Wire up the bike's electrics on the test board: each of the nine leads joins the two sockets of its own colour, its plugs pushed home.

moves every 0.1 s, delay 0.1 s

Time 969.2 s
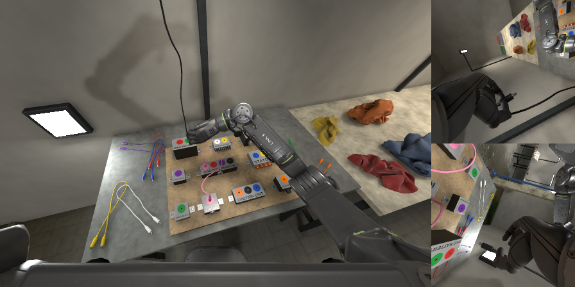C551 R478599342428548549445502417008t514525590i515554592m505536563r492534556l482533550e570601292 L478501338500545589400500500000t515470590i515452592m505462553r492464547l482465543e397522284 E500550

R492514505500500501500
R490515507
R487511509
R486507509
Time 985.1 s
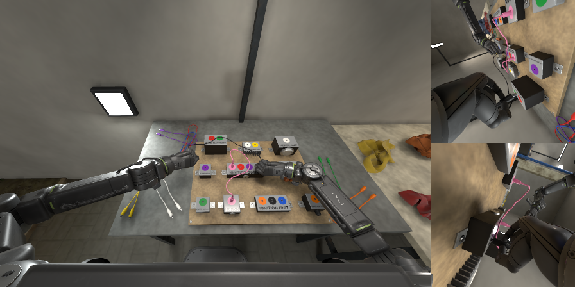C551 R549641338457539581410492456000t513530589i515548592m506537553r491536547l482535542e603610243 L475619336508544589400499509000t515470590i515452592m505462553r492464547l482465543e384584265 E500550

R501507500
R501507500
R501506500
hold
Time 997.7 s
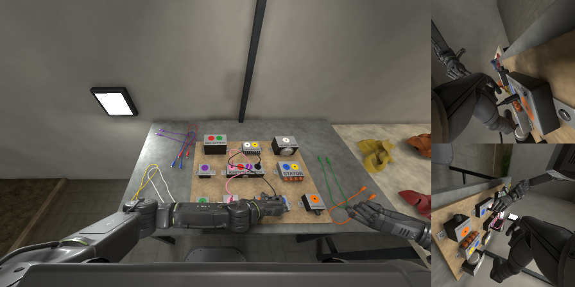C551 R608615284495550586400500494031t512509591i513570591m505536562r492534555l482532550e598588185 L557641299544545578412504547023t514485590i513436591m505463562r492466555l482467550e443618276 E500550

L492457488
L493448488e499486520
L494441490
L495437492
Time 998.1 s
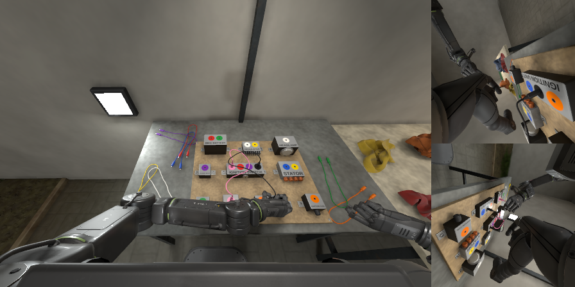C551 R608615284495550586400500494031t512509591i513570591m505536562r492534555l482532550e598588185 L555625295544545578412504547023t514485590i513436591m505463562r492466556l482467550e442614282 E500550

L496436493
L496436494
L497439496
L498445497
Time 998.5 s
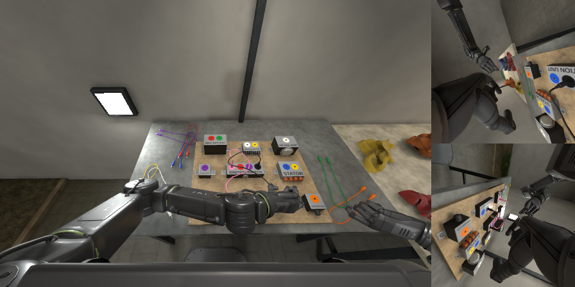C551 R608615284495550586400500494031t512509591i513570591m505536562r492534555l482532550e598588185 L553604293544545578412504547023t514485590i513436591m505463562r492466556l482467550e446607290 E500550

L499454498
L499465498
L499476499
L498487499
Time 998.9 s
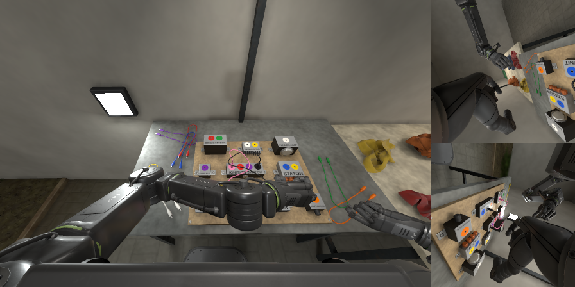C551 R608615284495550586400500494031t512509591i513570591m505536562r492534555l482532550e598588185 L553592293544545578412504547023t514485590i513436591m505463562r492466556l482467550e451602295 E500550

hold
L499498499
hold
hold
hold
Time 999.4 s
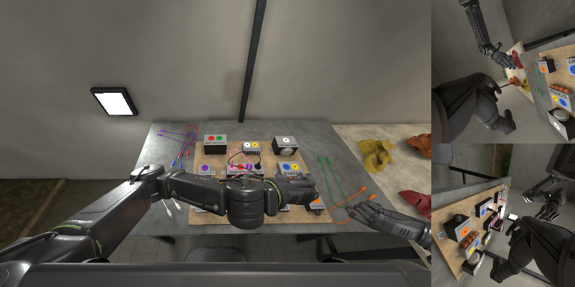C551 R608615284495550586400500494031t512509591i513570591m505536562r492534555l482532550e598588185 L553590293544545578412504547023t514485590i513436591m505463562r492466556l482467550e452601295 E500550

L496500501499500500500
L492500506497501500500e492504497
L487499511495503500500e486509494
L481499517493504500500e480513489
L473498522492506500500e473516485
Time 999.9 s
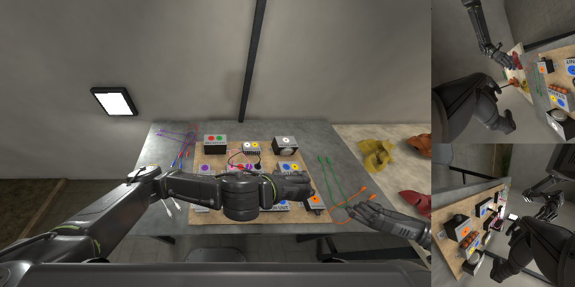C551 R608615284495550586400500494031t512509591i513570591m505536562r492534555l482532550e598588185 L550590296546549574413506549023t514485590i513436591m505463562r492466556l482467550e447603294 E500550

L465496526491507497500e466519480
L456494529491508494500e460521475
L446490532493508490500e454521469
L435486533496507486500e449519463
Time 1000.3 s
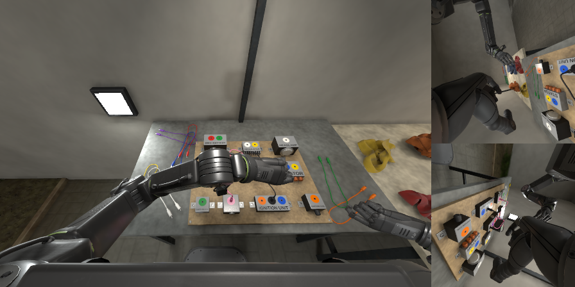C551 R608615284495550586400500494031t512509591i513570591m505536562r492534555l482532550e598588185 L538589305555553565418516556023t514485590i513436591m505463562r492466556l482467550e435609286 E500550

L424480534500505482500e445515457
L412476533504501479500e441511450
L401476533507495479500e439506443
L390484532509489483500e439501434
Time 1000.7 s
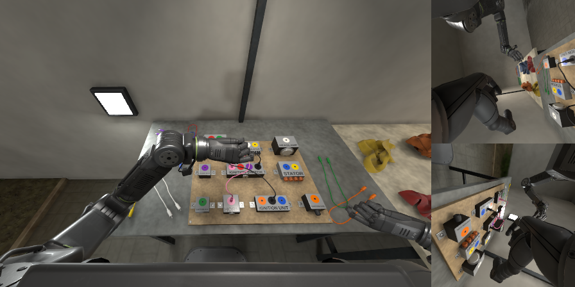C551 R608615284495550586400500494031t512509591i513570591m505536562r492534555l482532550e599588185 L511581316567539563426532559023t514485590i513436591m505463562r492466556l482467550e416613271 E500550

L382501531507482490500
L379521526504478499500
L381538519500476508500
L387546509497477514500e457472427
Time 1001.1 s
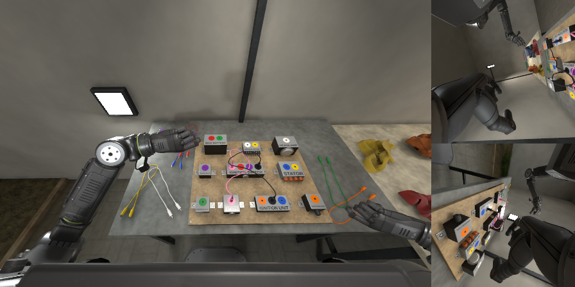C551 R608615284495550586400500494031t512509591i513570591m505536562r492534555l482532550e599588185 L473585326554532578417534544023t514485590i513436591m505463562r492466556l482467550e398611247 E500550

L396544501495480517500e462465436
L407537494495484519500e466460446
L419527491496488519500e471459457
L431519490496491518500e476460467
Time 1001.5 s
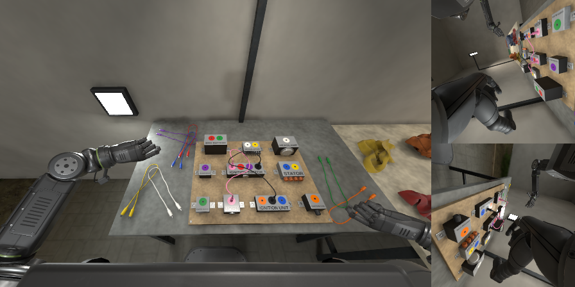C551 R608615285495550587400500494031t512509591i513570591m505536562r492534555l482532550e599588185 L440598326531543585405518525023t514485590i513436591m505463562r492466556l482467550e387599228 E500550

L444512491497494515500e480464475
L456507492498496513500e484468482
L468503494498497510500e488475488
L479502496499498507500e492482493
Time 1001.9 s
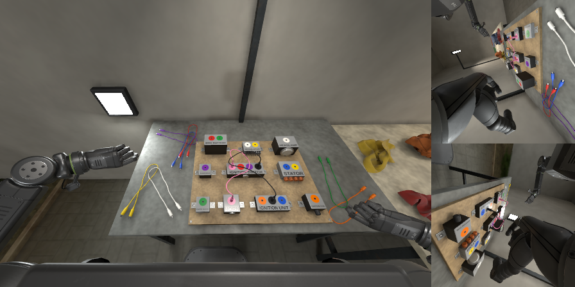C551 R608615285495550587400500494031t512509591i513570591m505536562r492534555l482532550e599588185 L424601323519549585402504520023t514485590i513436591m505463562r492466556l482467550e381589221 E500550

L488501498499499504500e496490497
hold
hold
hold
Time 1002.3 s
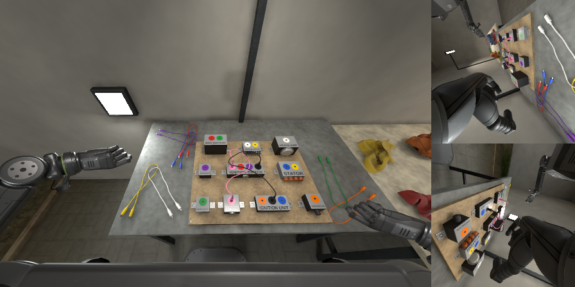C551 R608615285495550586400500494031t512509591i513570591m505536562r492534555l482532550e599588185 L420601323517550585402500519023t514485590i513436591m505463562r492466556l482467550e380586220 E500550

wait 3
L501500500
hold
L501500500
hold
hold
R499491500t501505499i501495500
R499480499t501510499i501489500
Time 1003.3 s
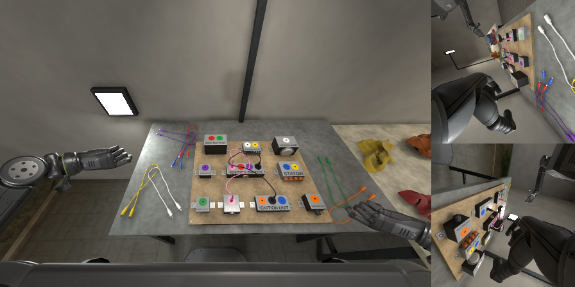C551 R608615285495550586400500494031t513509591i513570591m505536562r492534555l482532550e599588185 L421602323517550585402500519023t514485590i513436591m505463562r492466556l482467550e380586220 E500550

R499467499t501510499i501488500
R499457500t501511499i501488500 L500500500
R500453500t501507500i501495500
R500453500i501496500
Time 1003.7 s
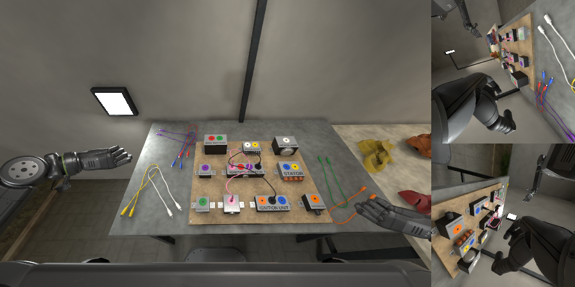C551 R608604284495550586400500495012t514521590i514556592m505536562r492534555l482532550e601584185 L421602323517550585402500519023t514485590i513436591m505463562r492466556l482467550e380586220 E500550

R500460500t500503500i500498500
R499469500t500497499i501494498
R499481500t500498500i500499500
Rt501500500i500499500
